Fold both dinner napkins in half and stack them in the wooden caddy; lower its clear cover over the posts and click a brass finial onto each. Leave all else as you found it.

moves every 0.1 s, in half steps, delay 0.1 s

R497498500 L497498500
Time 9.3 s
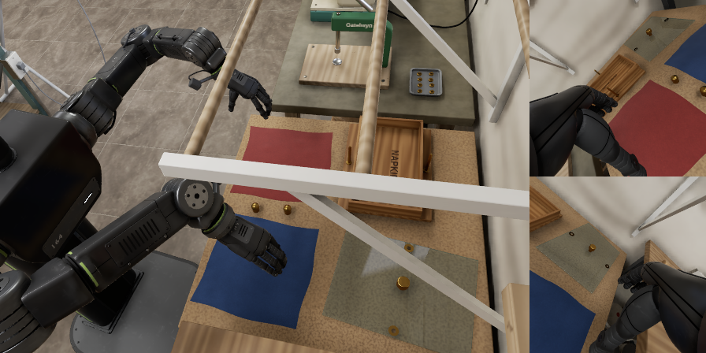C552 R473675340500600500594500466081t513490603i518589604m503590605r489590602l476588586e397620295 L465681445500600500406500534081t513510603i518411604m503410605r489410602l476412586e390661500

hold
Li501500500r500509501l500502501
Lm501500500r500536496l502520506
Li502500500m502500500r502554473l505545497
Lr502544457l506551473
Lr502520462l503532461
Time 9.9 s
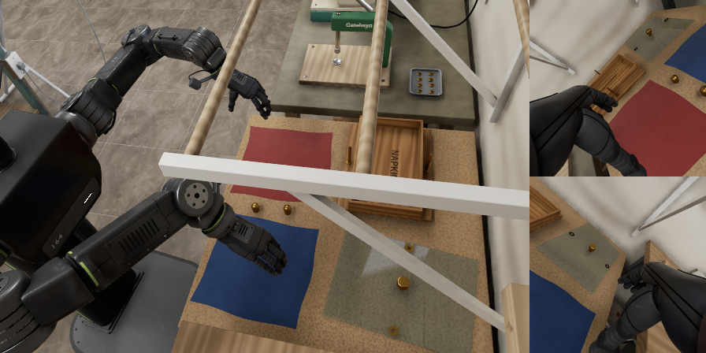C552 R473675340500600500594500466081t513490603i518589604m503590605r489590602l476588586e397620295 L465681445500600500406500534081t513510603i519411604m505410605r490458587l479447589e390661500

Ll502510471
Ll500500486
Lr500499496
Ll500499498
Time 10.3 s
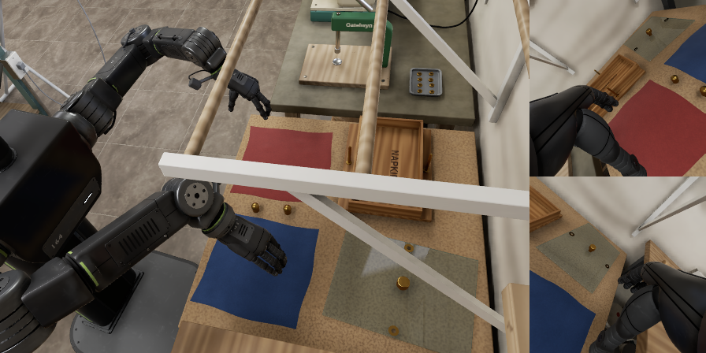C552 R473675340500600500594500466081t513490603i518589604m503590605r489590602l476588586e397620295 L465681445500600500406500534081t513511603i520411604m505410605r491467558l482468552e390661500

Ri501500500r500491501l500498501 Ll500500499
Rm501500500r500464495l502480506
Ri502500500m502500500r502446473l505455497
Rr502457456l506449473
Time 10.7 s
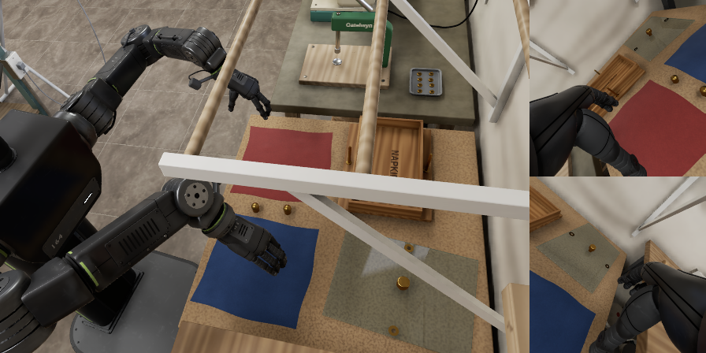C552 R473675340500600500594500466081t513490603i519589604m504590605r489565601l477575591e397620295 L465681445500600500406500534081t513511603i520411604m505410605r491466556l482467550e390661500

Rl503468461
Rl502490471
Rl500500486
Rr500500496
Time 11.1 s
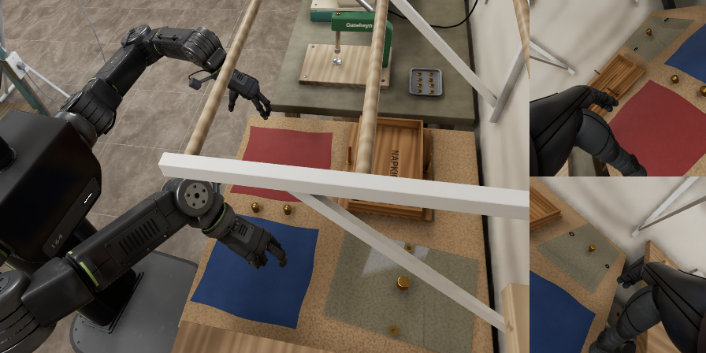C552 R473675340500600500594500466081t513489603i520589604m505590605r491533559l482532554e397620295 L465681445500600500406500534081t513511603i520411604m505410605r491466556l482467550e390661500

Rr500501497l500501498 L497498497
Rr500501497l500500499 L497500497
L499502493
L498506488497500500500e507508497
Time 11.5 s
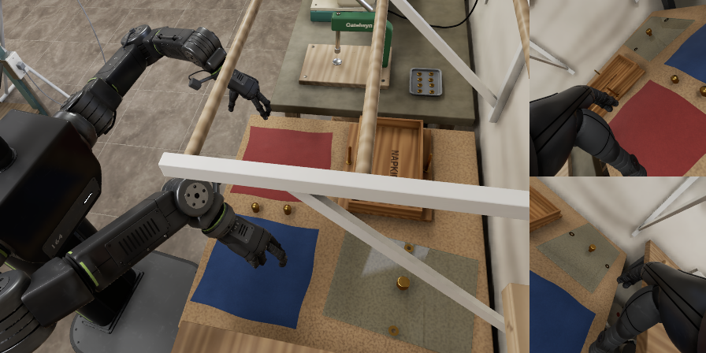C552 R473675340500600500594500466081t513489603i520589604m505590605r491534556l482533551e397620295 L465681444500600500406500534081t513511603i520411604m505410605r491466556l482467550e390661500

L499508483496500501500e512512496
L500512477494500502500e512516496
L500514472493500503500e519516492
L501516466493500503500e519516492
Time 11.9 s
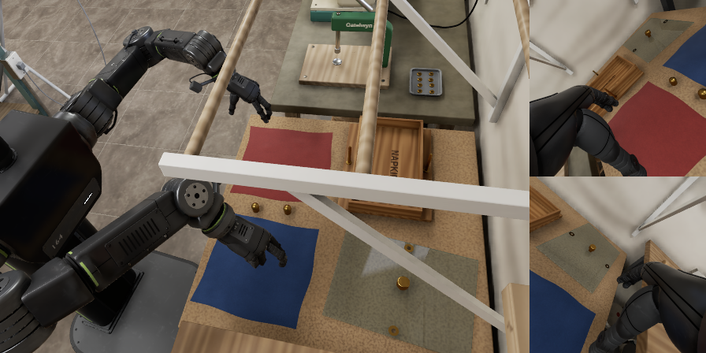C552 R473675340500600500594500466081t513489603i520589604m505590605r491534556l482533550e397619295 L465683442499600498406500534081t513511603i520411604m505410605r491466556l482467550e392663499

L500518462491502502500e522518490
L499518454491502502500e524518488
L498518450491502502500e528516487
L499516444493502503500e534516485
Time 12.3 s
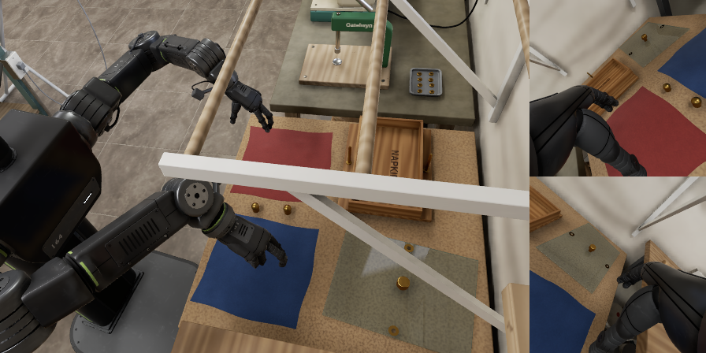C552 R473675340500600500594500466081t513489603i520589604m505590605r491534556l482533550e397619295 L466686435497600493406500535081t513511603i520411604m505410605r491466556l482467550e396666497

L499518442493504503500e537514483
L498516440494504502500e539512481
L497514438496506501500e539508481
L495512440e541504480
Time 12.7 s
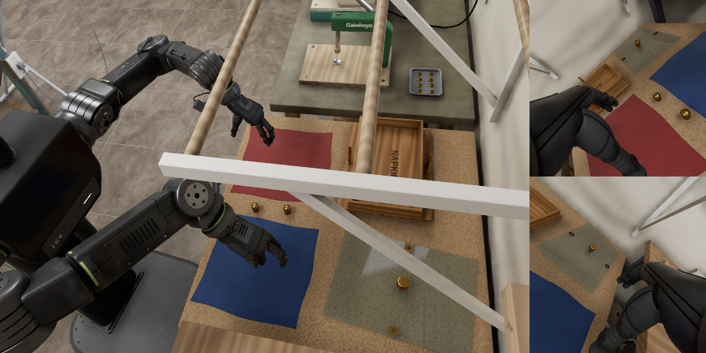C552 R473675340500600500594500466081t513489603i520589604m505590605r491534556l482533550e397619295 L466689426495599490407499536081t513511603i520411604m505410605r491466556l482467550e402668495

L495510440498506501500e540498483
L493508444500504500500e541494480
L494508448502504499500e536490484
L494506454503502497500e536482481
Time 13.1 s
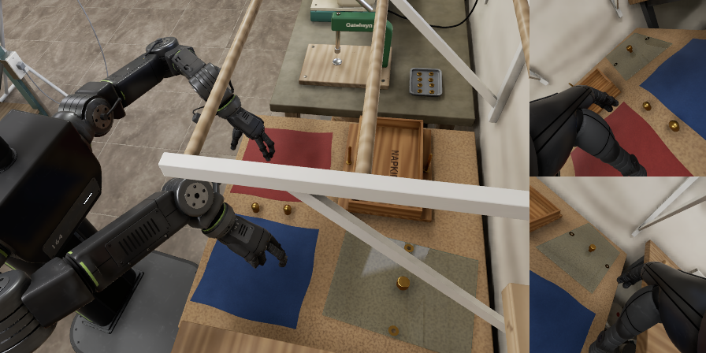C552 R473675340500600500594500466081t513489603i520589604m505590605r491534556l482533550e397620295 L466691417494599490408499539081t513511603i520411604m505410605r491466556l482467550e409667492

L493506459503502497500e530478486
L494506467505500496500e529474485
L494506474505500496500e521476491
L495504481507498497500e521470491
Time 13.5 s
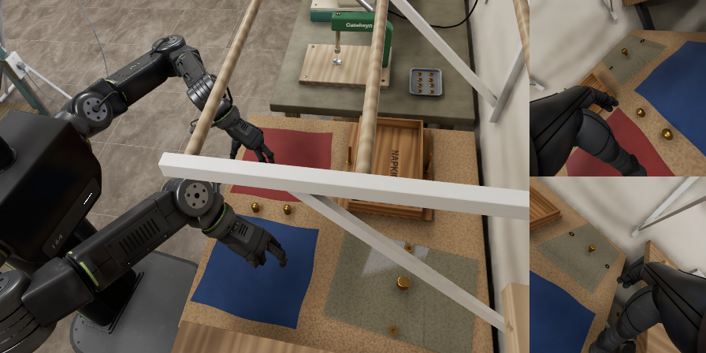C552 R473675340500600500594500466081t513489603i520589604m505590605r491534556l482533550e397619295 L465692410496600492408499539081t513511603i520411604m505410605r491466556l482467550e413663489

L497504487506498498500e517472492
L498504491507496497500e513474497
L498504494505496496500e509476498
L499502498505496496500e507478497
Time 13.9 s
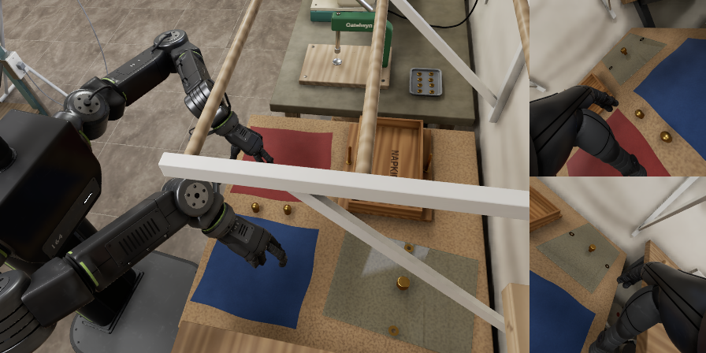C552 R473675340500600500594500466081t513489603i520589604m505590605r491534556l482533550e397619295 L465693408497600496408499538081t513511603i520411604m505410605r491466556l482467550e416659488

L498502501505496496500e506480498
L497502503506496498500e506482498
L498502504505496496500
L498500504503496497500
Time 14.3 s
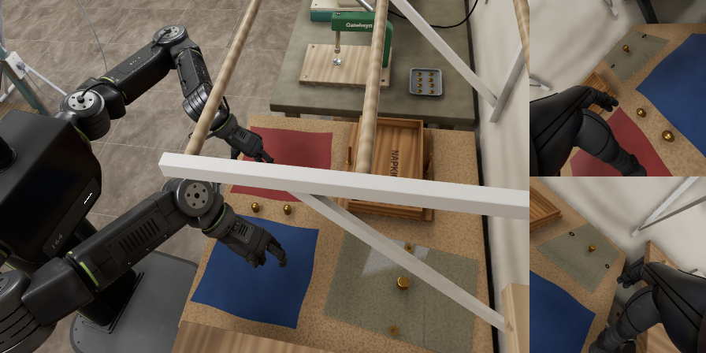C552 R473675340500600500594500466081t513489603i520589604m505590605r491534556l482533550e397619295 L465694409499600498407500536081t513511603i520411604m505410605r491466556l482467550e416656488

Le504488499
hold
hold
hold
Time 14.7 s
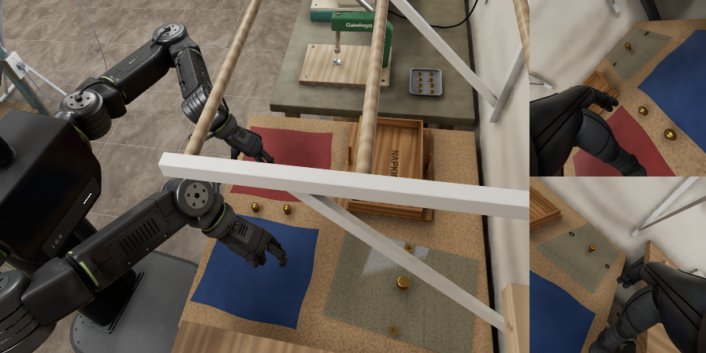C552 R473675340500600500594500466081t513489603i520589604m505590605r491534556l482533550e397619295 L465694409500600500406500535081t513511603i520411604m505410605r491466556l482467550e416655488

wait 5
L496498498
hold
hold
L497498500
hold
hold
B501502501
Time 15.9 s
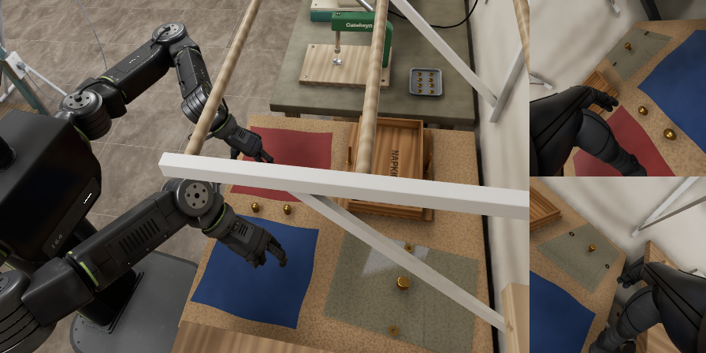C552 R473675340500600500594500466081t513489603i520589604m505590605r491534556l482533550e397619295 L465694409500600500406500535081t513511603i520411604m505410605r491466556l482467550e416655488

B503510503
B506521505
L501500504500498500500 B509533508
B511543512
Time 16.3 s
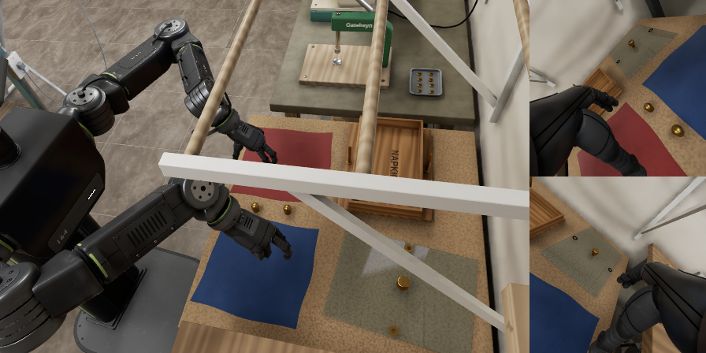C552 R478675348500600500594500467081t513489603i520589604m505590605r491534556l482533550e404619303 L469693417500600500406500533081t513511603i520411604m505410605r491466556l482467550e419655496

B513551514
L498500504 B515556515
R497498500 B516559516
B515560516
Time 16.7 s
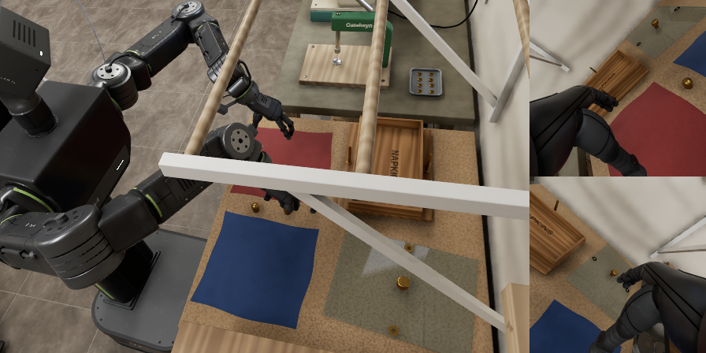C552 R494675376500600500596500471081t513489603i520589604m505590605r491534556l482533550e421619326 L482694444500600500404500528081t513511603i520411604m505410605r491466556l482467550e428655520

B515557515
B514552514
B512545512
B509536510
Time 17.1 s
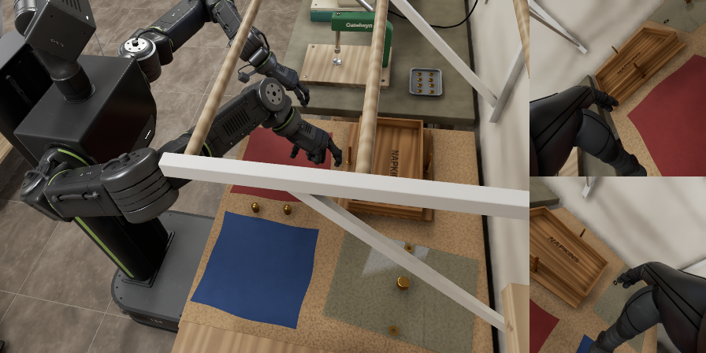C552 R507675402499600499597500475081t513489603i520589604m505590605r491534556l482533550e436619348 L492694470500600500403500524081t513511603i520411604m505410605r491466556l482467550e435655543

B506525507
B503513504
hold
hold
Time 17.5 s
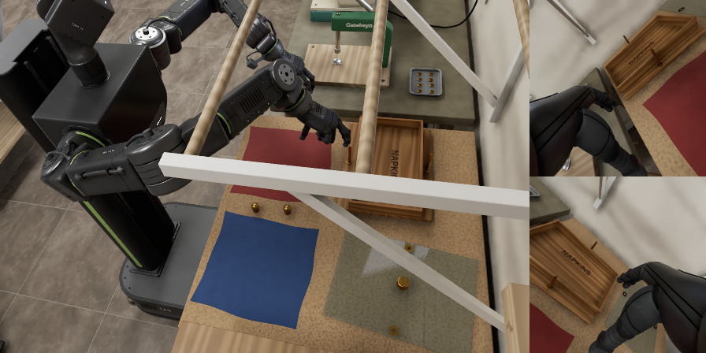C552 R511675410500600500597500477081t513489603i520589604m505590605r491534556l482533550e440619355 L495694478500600500403500523081t513511603i520411604m505410605r491466556l482467550e437655550

hold
hold
R498500504i500499500 L500500503i500501500
R487508503t500506501i500491501m500494500 L496502495t500494501i500509501m500506500
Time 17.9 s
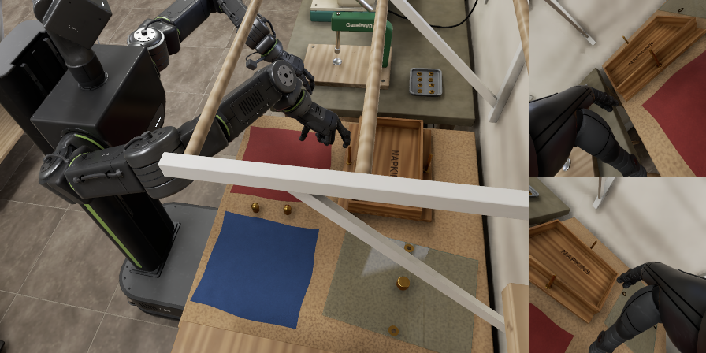C552 R511675410499600500597500477081t513489603i520588604m505590605r491534556l482533550e441619356 L495694478500600500403500523081t513511603i520411604m505410605r491466556l482467550e437655550

R473522501t500511501i500486501m500488500 L493506485t500489501i500514501m500512500
R453542505t500511501i500486501m500488500 L490514475t500489501i500514501m500512500
R435560511t500512500i500488500m500488500 L486522467t500488500i500512500m500512500
R419576517t500511500i500496500m500489500 L484528461t500489500i500504500m500511500
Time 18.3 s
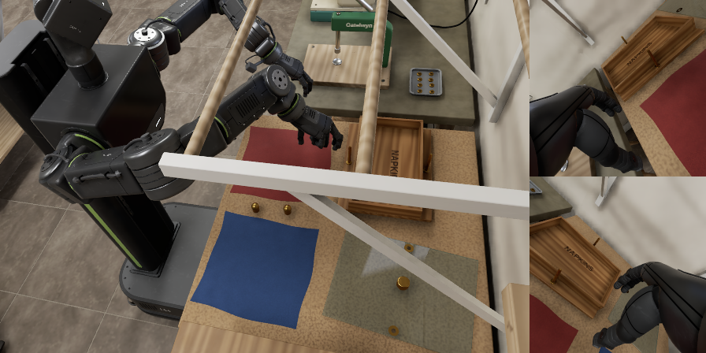C552 R505680411500600500597500477060t513502605i520572606m505576605r491534556l482533550e440620354 L494696475500600500403500523060t513498605i520428606m505424605r491466556l482467550e439656549

R408586520t500505500i500496500m500495500 L483530457t500495500i500504500m500505500
R404590521i500500499 L482532453i500500499
R402594522t500507500i500495500m500497500r500500499l501500499 L482536453t500493500i500505500m500503500r500500499l501500499
R410596519t500502500i500499500m500498500r501500500l501500500 L482544455t500498500i500501500m500502500r501500500l501500500
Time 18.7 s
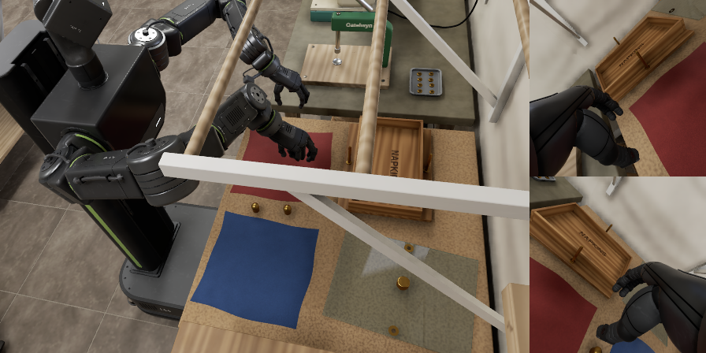C552 R490695414500600500597500477048t513509605i520569605m505570605r491534555l482532550e441623353 L492701468500600500403500523048t513491605i520431605m505430605r491466555l482467550e445658545

R421600517500500500500t500505500i500497500m500497500 L484554461t500495500i500503500m500503500r500500499
R443602512t500499500i500501500m500499500 L489570473t500501500i500499500m500501500r500500501
R464600506r499500500 L492582483
R481586502r499500500 L495578494
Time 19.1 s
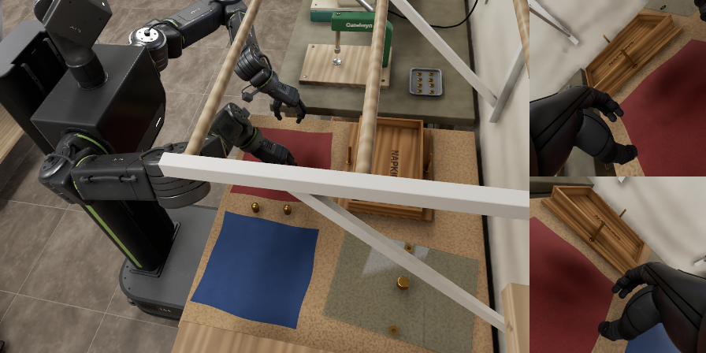C552 R480711416500600499597499477044t513511605i520567605m505568605r492534555l482532550e445631356 L490712463500600500403500523044t513489605i520432605m505432605r492466556l482467550e448663542

R492566499 L495562497
R496540498 L496538498
R497520500 Lr500500499
L499506498
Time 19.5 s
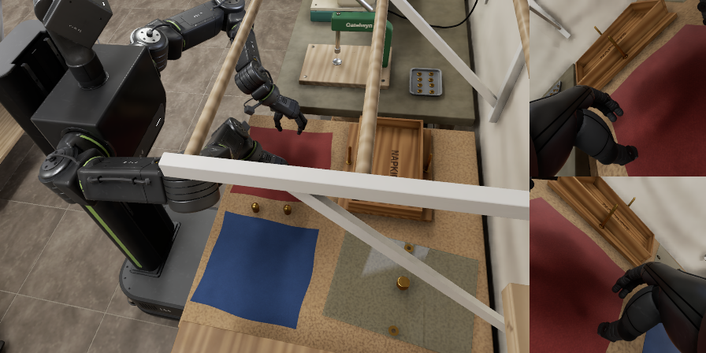C552 R479720416500600499597500477045t513510605i520568605m505568605r491534555l482532550e447636358 L490720462500600500403500523045t513489605i520432605m505432605r492466556l482467550e448666541

hold
hold
R499498498
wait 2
R497496497
hold
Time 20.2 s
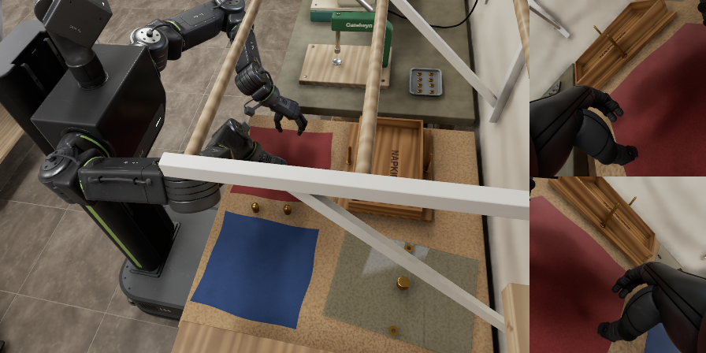C552 R479720416500600500597500477045t513510605i520568605m505568605r491534555l482532550e448637358 L490720462500600500403500523045t513489605i520432605m505432605r492466555l482467550e448667541

hold
hold
hold
R496512498 L494512499
R494526499502498499500e505514506 L492524499
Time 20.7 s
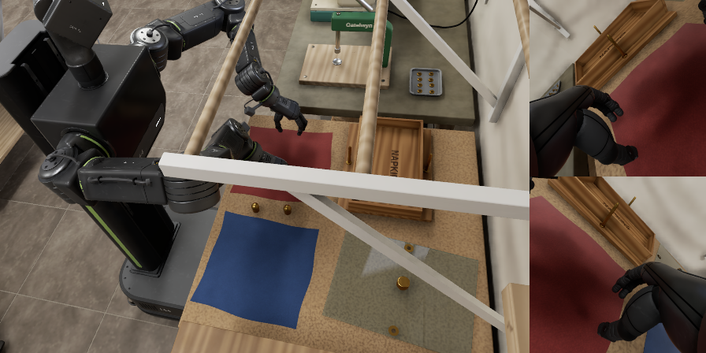C552 R479720416500600500597500477045t513510605i520568605m505568605r491534555l482532550e448637358 L490721462500600500403500523045t513489605i520432605m505432605r492466555l482467550e448667541

R494536499 L492532499
R494538499 L494532499e502508496
R496534498 L496530498e503508495
R496528498 L496526498e503508495
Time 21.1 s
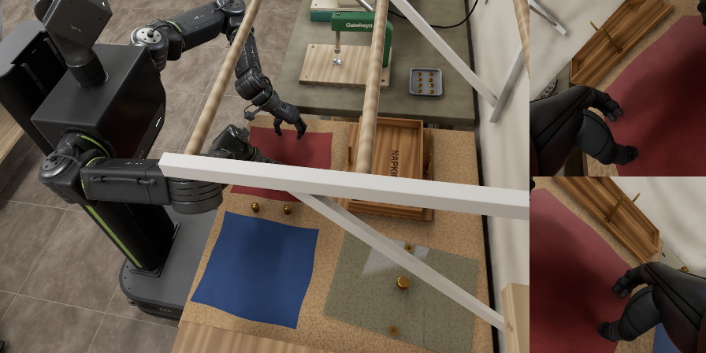C552 R479726416501600500597499478045t513510605i520568605m505568605r491534555l482532550e449640359 L489726462500600500403500523045t513489605i520432605m505432605r492466555l482467550e448668541

L496518498e502508496
Le502502499
R497506500 Lm500499500
hold
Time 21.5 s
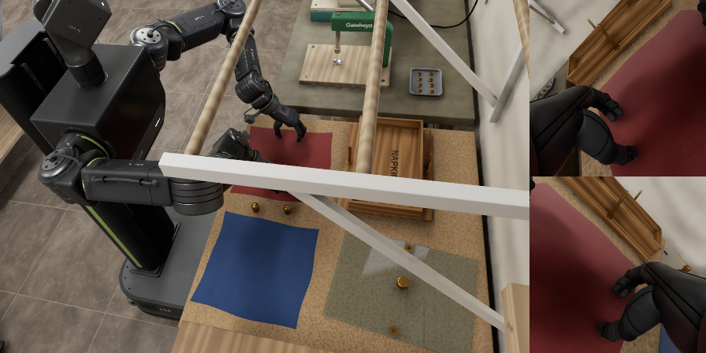C552 R479727416501600500597499478045t513511604i520568605m505568605r491534555l482532550e449641359 L489728462500600500403500523045t513489605i520432605m505432605r492466555l482467550e449669540

L499506498500500500500
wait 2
R499508498t500505500i500495500m500495500 Lt500495500i500505500m500504500
L500508500
Ri500495500 Li500505500m500505500
Ri500495500m500495500 Li500505500m500504500
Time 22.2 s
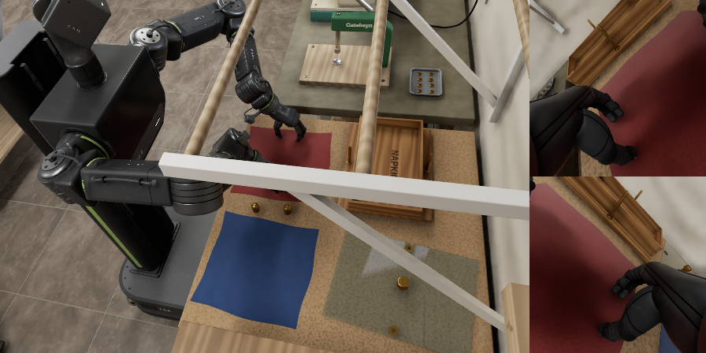C552 R479727416501600500597499478041t512511604i520564605m505564605r491534555l482532550e449641359 L489728462500600500403500523041t512489605i520435605m505435605r492466555l482467550e449669540

Rt500505500i500495500m500495500 Li500505500m500504500
Rt500501500i500495500 Lt501495500i500505500m500504500
Ri500495500m500495500 Li500505500m500504500
Ri500495500m500495500 Lt501495500i500505500m500504500
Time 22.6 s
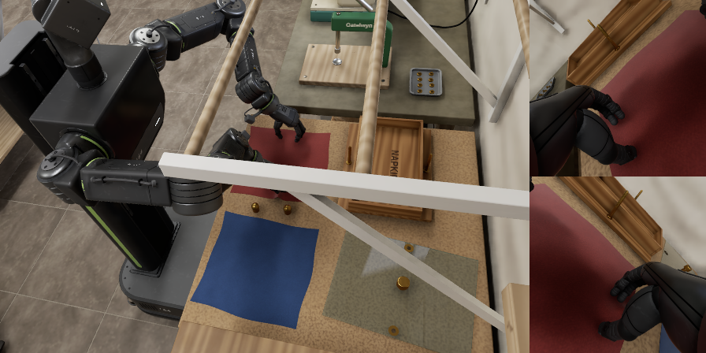C552 R479727416501600500597499478036t512511605i520560605m505559605r491534555l482532550e449641359 L489728462500600500403500523036t512488605i520439605m505440605r492466555l482467550e449669540

Rt500501500i500495500m500495500 Lt501494500i500505500m500504500
Ri500495500m500495500 Lt501499500i500506500m500504500
Ri500495500m500495500 Li500506500m500504500
Ri500495500m500495500 Li500506500m500504501
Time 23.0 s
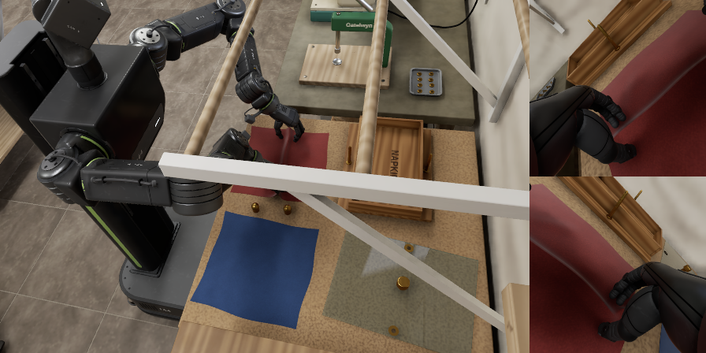C552 R479727416501600500597499478031t512511604i520554605m505554605r491534555l482532550e449641359 L489727462500600499403501523030t512487605i520444606m505445605r492466555l482467550e449669540

Ri500495500m500495500 Li500506500m500504501
Ri500495500m500495500 Lt500499500i500506500m500505500
Ri500495500m500495500 L496510501i500507500m500505500
Ri500495500m500495500 Li500507500m500505500
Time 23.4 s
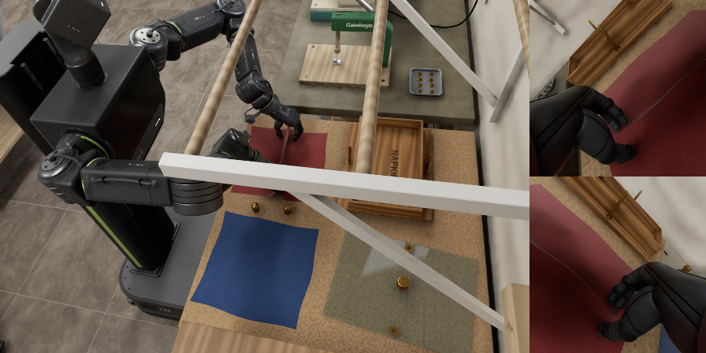C552 R479727416501600500597499478026t512510604i520549605m505548605r491534555l482532550e449641359 L489727462501600499403501523026t512488605i520449606m505449605r492466555l482467550e449669540

Ri500495500m500495500 Li500501499m500505500
Ri500495500m500495500 Lm500505500
Ri500495499m500495500 Lm500505500
Ri500496499m500495500 Lm500504500
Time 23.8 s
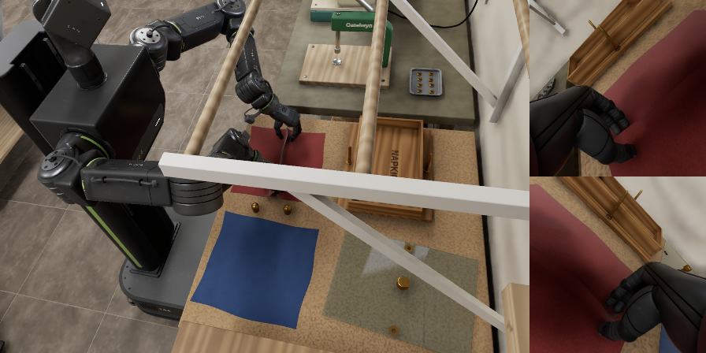C552 R479728416501600500597499478018t513511604i520542605m505541605r491534555l482532550e449641359 L489728462501600499403501523019t512487604i520453605m505457605r492466555l482467550e449669540

Rt500511499m500499499l500500499 Lm500504500
Rt501517498i499496499m499497498r500500498l500500498 Lt501492500i499501500m500500499
R499508498t501522496i498494497m499495497 Lt501486498i499504499m500502498r500500498l500500498
Rt502519497r500500497l501500498 Lt502481496i499507498m500504497
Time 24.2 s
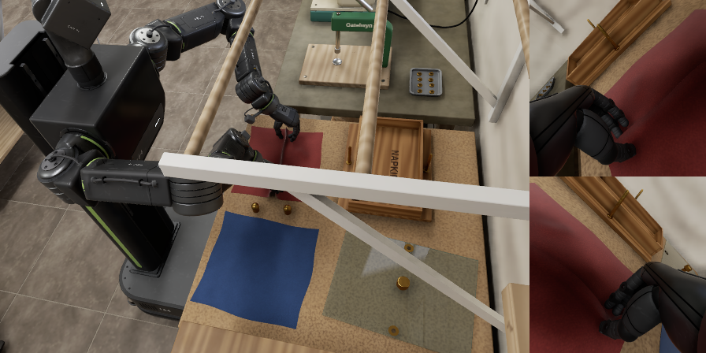C552 R478728416500600500597500478005t512519604i519537604m505537603r491534554l482533549e449641359 L489728462500600500403500523016t512485604i520453605m505461604r492466555l482467550e449669540

Rt501513497i498496498m500495498l501500498 Lt502482496m500505498r500500497l501500498
Rr500500498 Li499505499m499505499l501500498
Rr500500498l500500498 Lt501489498i499505499r500500498
Ri499495498r500500498l500500498 Lt501488497i499505499m499506498r500500498l500500498
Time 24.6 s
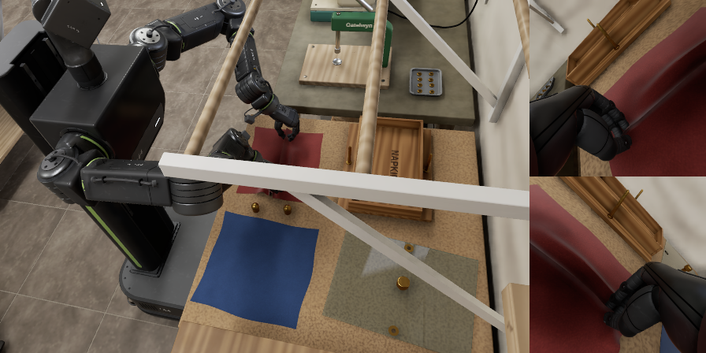C552 R479728417500600500597500478000t513524603i518536603m504534602r492534552l483533547e449641359 L489728462500600500403500523002t513475603i519458604m505463603r492466553l483467548e449669540

Rt501512497r500500498 Lt501488497r500500498l500500498
Rr500500498l500501498 Lt501487497i499505498r500500498
Rt501513497r500501498 Li499505498r500500498l500500498
Lr500499498l500499498
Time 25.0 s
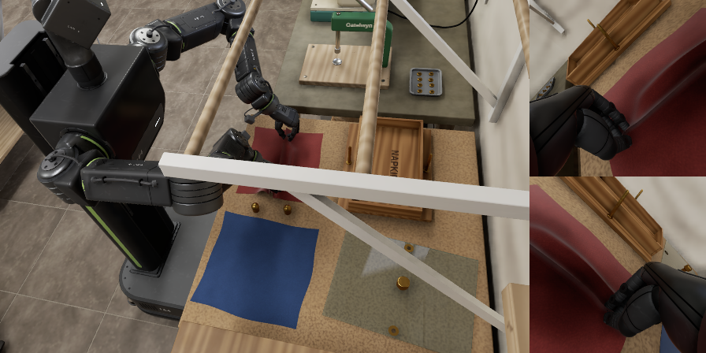C552 R479728416500600500597500478000t513524603i519536603m504533602r492534549l482533545e449641359 L489728462500600500403500523001t513475604i519459604m504464604r492467550l483467545e449669540

Rr500501499l500501499 Lt501486496i499505498
Rr500501499
R499504498 L500506500i498506498r499499499l500499499
R499502498r500501499l500501499 L498502501
R499498498 L498498501
R499494498 L497494500r500499499l500499500
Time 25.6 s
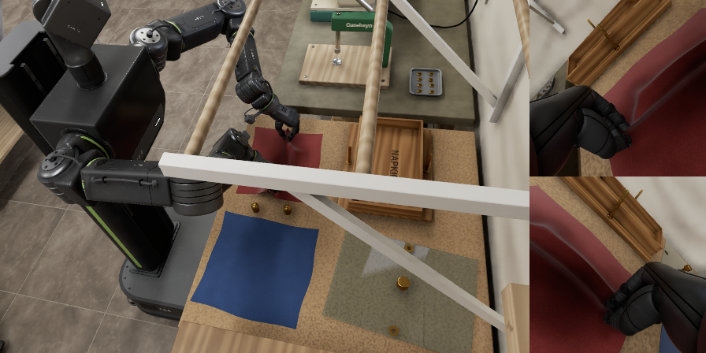C552 R479728416500600500597500478000t513525604i520536603m504534602r492535547l482535543e449641359 L489728462500600500403500523000t513474604i519460605m504464604r491465548l482466543e449669540

R497486500 L497488500
R496478498 L496478498t501487496
R496472498t501512496 L496472498m500506497
R496470498 L497468500i499505498
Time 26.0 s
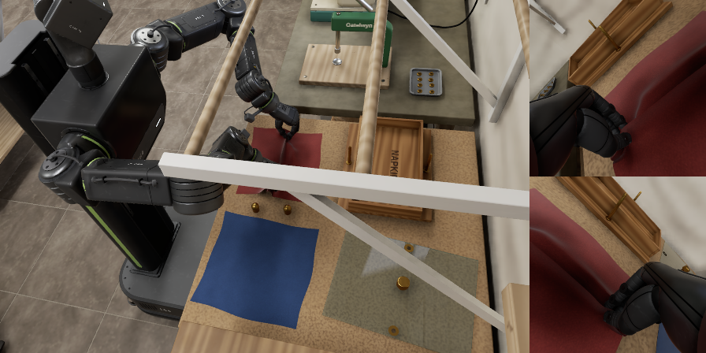C552 R479725416501600500597499478000t513526604i520536603m504534602r492536547l482535543e448639358 L489725462500600500403500523000t514472603i519460604m504464604r491464547l482465543e449668541

R499476498 L497474500
R499484498 Li499506498
hold
Lt500487496
